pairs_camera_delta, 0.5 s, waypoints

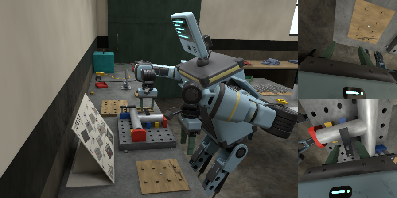R -11 58 1388, -3 94 33, -99 2 -16, 54. L 139 172 846, -3 94 33, -16 -33 93, 69. Base. Camera 649, 4 -94 -33

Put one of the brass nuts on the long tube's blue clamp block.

R: position x=-76 y=-47 z=+2 rotation rx=+2.7 ry=-14.2 rz=-4.6 | L: position x=+0 y=+0 z=+0 | base forward=+0 left=+0 turn_left=+0.0
